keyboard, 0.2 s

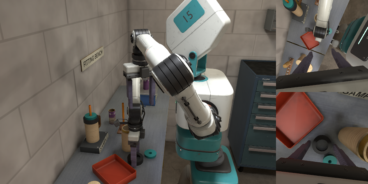R -16 729 907, 0 100 0, 14 0 99, 94. L 10 395 825, 0 100 0, 94 0 35, 78. Base. Camera 748, 0 39 92, 100 1 0

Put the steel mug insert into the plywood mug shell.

R> d5 r24 w3 e4 l1
